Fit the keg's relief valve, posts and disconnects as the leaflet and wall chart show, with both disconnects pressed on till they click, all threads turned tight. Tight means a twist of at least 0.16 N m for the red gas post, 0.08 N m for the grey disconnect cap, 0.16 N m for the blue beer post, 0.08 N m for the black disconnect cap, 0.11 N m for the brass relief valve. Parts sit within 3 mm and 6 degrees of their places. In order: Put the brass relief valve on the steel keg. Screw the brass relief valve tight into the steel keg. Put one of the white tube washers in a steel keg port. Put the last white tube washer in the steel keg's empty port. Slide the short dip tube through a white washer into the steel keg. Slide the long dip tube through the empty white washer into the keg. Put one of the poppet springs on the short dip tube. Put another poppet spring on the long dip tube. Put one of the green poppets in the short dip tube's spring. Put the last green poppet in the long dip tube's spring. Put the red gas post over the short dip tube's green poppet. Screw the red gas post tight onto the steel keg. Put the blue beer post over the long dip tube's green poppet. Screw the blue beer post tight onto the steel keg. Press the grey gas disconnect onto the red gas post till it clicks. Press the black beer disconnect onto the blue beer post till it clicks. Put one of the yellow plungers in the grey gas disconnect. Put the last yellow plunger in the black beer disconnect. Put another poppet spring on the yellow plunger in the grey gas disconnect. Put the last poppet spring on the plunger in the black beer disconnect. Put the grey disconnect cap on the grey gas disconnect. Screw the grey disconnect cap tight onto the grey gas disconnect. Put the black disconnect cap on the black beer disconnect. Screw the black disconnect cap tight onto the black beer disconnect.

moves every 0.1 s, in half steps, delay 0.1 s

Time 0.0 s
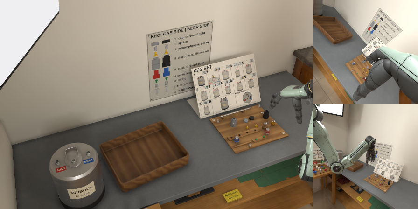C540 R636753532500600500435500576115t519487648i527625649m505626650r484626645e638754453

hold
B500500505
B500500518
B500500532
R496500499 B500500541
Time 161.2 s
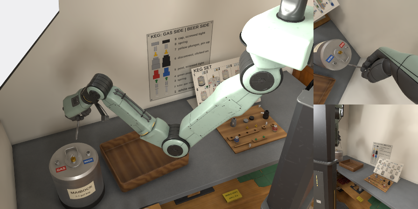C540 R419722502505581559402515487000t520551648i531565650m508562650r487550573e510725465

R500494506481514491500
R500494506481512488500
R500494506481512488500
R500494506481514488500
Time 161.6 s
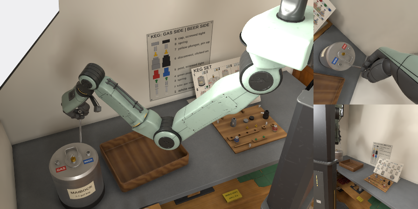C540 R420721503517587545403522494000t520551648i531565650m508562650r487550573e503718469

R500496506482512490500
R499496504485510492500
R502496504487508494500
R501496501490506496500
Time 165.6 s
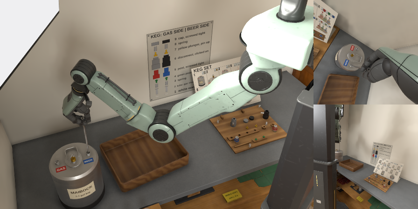C540 R422727500533591526406534500000t520551648i531565650m508562650r487550573e499713473

hold
R497500500
R497502500
R497502500
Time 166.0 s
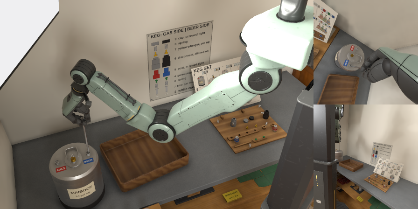C540 R421727500533591526406534500000t520551648i531565650m508562650r487550573e498713473

R497504500
R499504499
R501504499
hold
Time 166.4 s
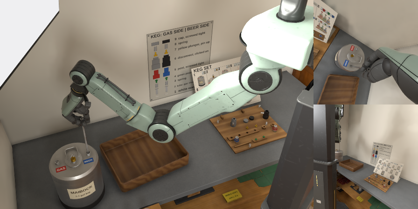C540 R421728500533591526406534500000t520551648i531565650m508562650r487550573e498713473

hold
hold
hold
hold
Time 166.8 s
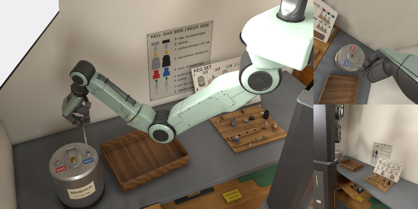C540 R421728500533591526406534500000t520551648i531565650m508562650r487550573e499713473

R500500500
hold
hold
hold
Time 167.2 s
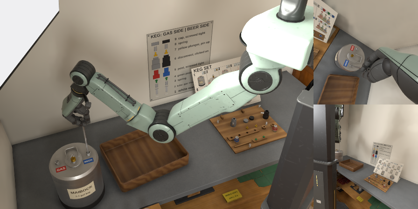C540 R421728500533591526406534500000t520551648i531565650m508562650r487550573e499713473

hold
R501502501
R501506501
R500506500
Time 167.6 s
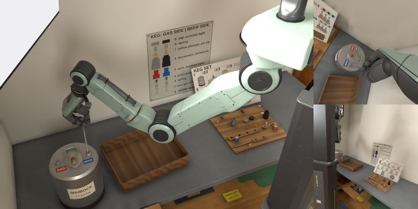C540 R421729500533591526406534500000t520551648i531565650m508562650r487550573e499714473

R500506500
R500506500
R500508500
R500508500
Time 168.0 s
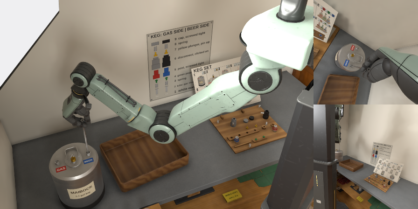C540 R421730500533591526406534500000t520551648i531565650m508562650r487550573e499714473

R500506500
hold
hold
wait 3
R500510503499500499500
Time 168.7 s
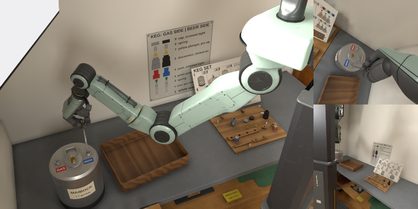C540 R421731500533591526406534500000t520551648i531565650m508562650r487550573e500715473

R497520506497500497500
R495524506497500497500
R495524506496500499500
R495524506496500499500
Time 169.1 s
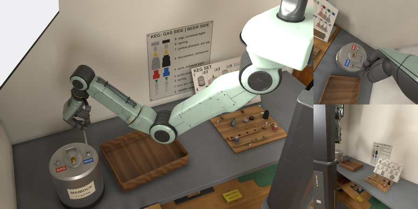C540 R420735501535591524407536499000t520551648i531565650m508562650r487550573e500715474

R497524506497500497500
R497528503
R499536501
R500546500
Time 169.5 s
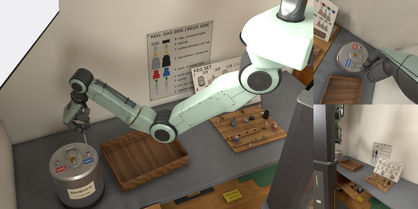C540 R419742502536591522407537499000t520551648i531565650m508562650r487550573e501716474

R500550500
R500552500
R500552500
R500552500
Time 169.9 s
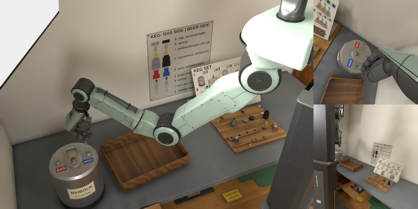C540 R419752502536591522407537499000t520551648i531565650m508562650r487550573e504718474

R501552499
R503546500
R500538500
R500532500
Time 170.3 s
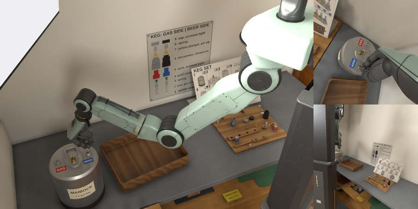C540 R420764502536591522407537499000t520551648i531565650m508562650r487550573e507721473

R500524500
R500512500t499496501i500503500m500503500r500500502
Rt499489501i501509500m500510500r500499505
Rt499485501i501510500m500513501r500499506
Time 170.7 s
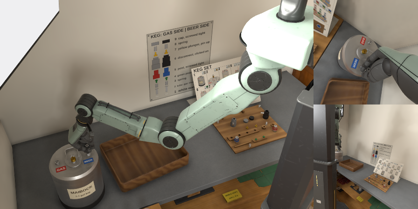C540 R419769502536591522407537499000t520550648i531565650m508563650r487550573e508722473

Rt500488500i500510500m500513500r500499505
Ri499508500m500510500
Ri499506500m500507499
hold
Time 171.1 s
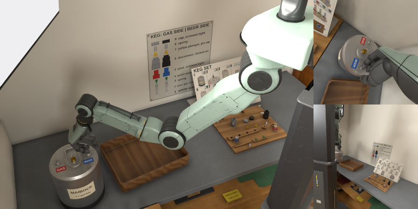C540 R420768502536591522407537499022t519536648i531576649m508578650r487548580e508722473

Ri499504501m501502500
Rm501500500
Rm501499500
Ri500503501m501498500
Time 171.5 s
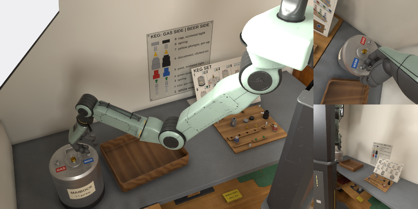C540 R420768502536591522407537499026t519535648i530578649m508581649r487548580e508722473

hold
Rm500497500
hold
Rm500497500
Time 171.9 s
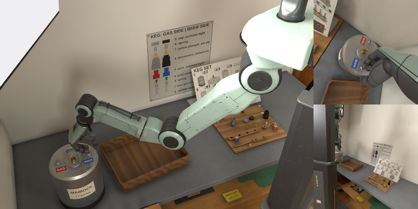C540 R420768502536591522407537498025t519535648i530578650m508580650r487548580e508722473

Ri500503501
Rm501497499
hold
Rt500497500i500506501m500499499
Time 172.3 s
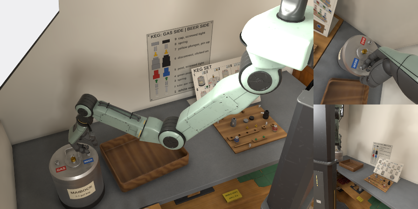C540 R420768502536591522407537498025t519535648i531578650m508579650r487548580e508722473

Rt500494500i500511501m500504499
Rt500491500i500515500m500508499
Rt500491500i499518500m500511499
Ri499517500m501511500
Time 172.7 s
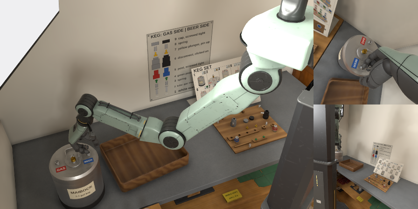C540 R420768502536591522407537498035t519529648i531583650m508583649r487548580e508722473

Ri500505500m500506500
Ri500495500m500500501
R503500500i500492500m500497501
Ri500494500
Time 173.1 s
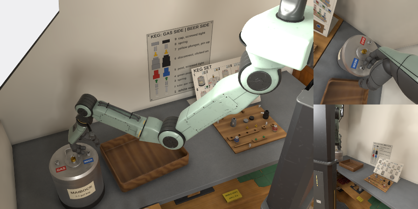C540 R419768502536591522407537499052t519523648i530596650m508592649r487548580e508722473

Rm500499500
hold
hold
hold
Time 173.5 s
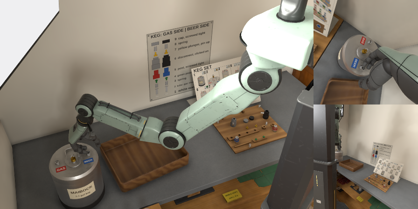C540 R420769502536591522407537499048t519523648i530590650m508590650r487548580e508722473

hold
hold
hold
hold
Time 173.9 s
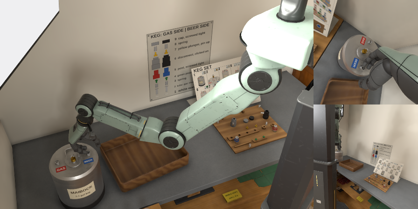C540 R420768502536591522407537499048t519523648i530590650m508590650r487548580e508722473

hold
hold
hold
R500496500
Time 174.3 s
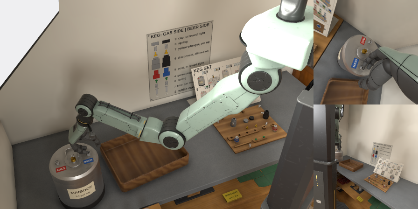C540 R420769502536591522407537499048t519523648i530590650m508590650r487548580e508722473

R501478501
R507462504500502500500
R529464518500508500500
R553476531501514501500
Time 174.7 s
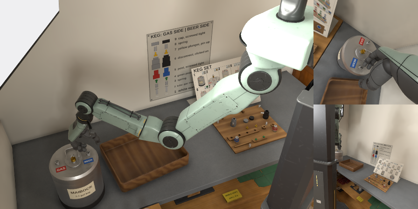C540 R420764503536591522407537499048t519523648i530590650m508590650r487548580e508721473

R550486531500512503500
R538496523501510501500
R519500512
hold
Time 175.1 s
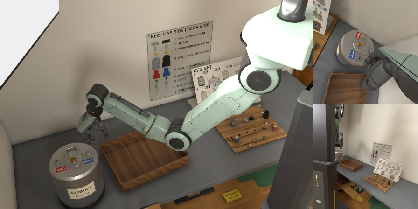C540 R430760509535591519406535508048t519523648i530590650m508590650r487548580e514726474

hold
hold
R501500501
Rt500496501i499505501m499495498
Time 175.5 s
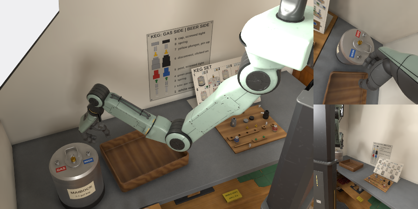C540 R430761509536591520407535508048t519523648i530590650m508590650r487548580e515726474

Rt500485502i496517502m498479485
Rt501474501i494523501m499465462
Rt501471498i492527497m500472451
Rt501479497i493519496m502486460
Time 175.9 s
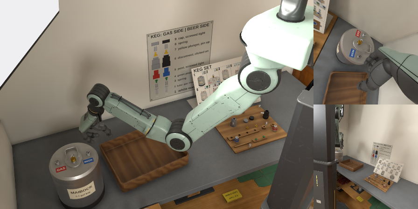C540 R431761509536591520407535508063t519502650i525611652m506559621r487548580e515726474

Rt500489498m501497483
Ri498503499m500499493
Rm500500496
hold
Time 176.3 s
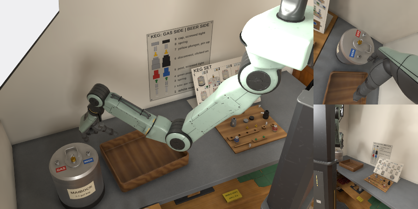C540 R431760509536591520407535508083t520487647i520625648m508552593r487548580e515726474

hold
hold
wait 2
R523500516500506503500t500502501i500493502
R551500533500514503500t500505502i500490502
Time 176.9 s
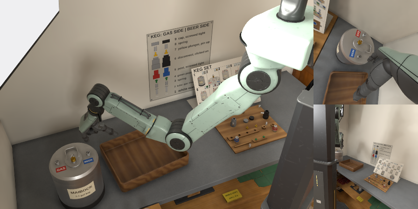C540 R431760509536591520407535509083t520487647i520625648m508552590r487548580e516727475

R575500546502518504500t500508501i500488501
R588498555503522505500t500510501i500489500
R592500556502524504500t500510500i500490500
R592500556503524503500t500510500i500490499
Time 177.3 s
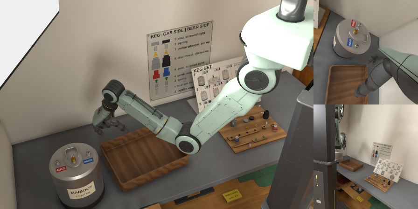C540 R448760520534593515408530524064t520497649i520609650m508552590r487548580e529734476

R591500555503522503500t500510500i500490493
R592502556503522503500t500509498i501490487
R592502559503524503500t500509493i502491484
R591500557504524504500t501510487i502491488
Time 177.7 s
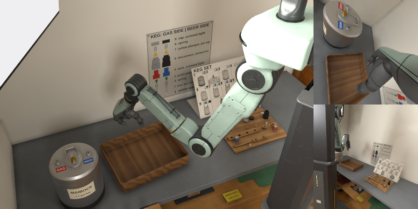C540 R466760531534594511412527538046t520509649i520596643m508552590r487548580e539738476

R591498557504524504500t502510483i502491494
R592500556503524503500t502509487i501491498
R592500556503524503500t501509493i501491500
R591500557503522503500t500510498
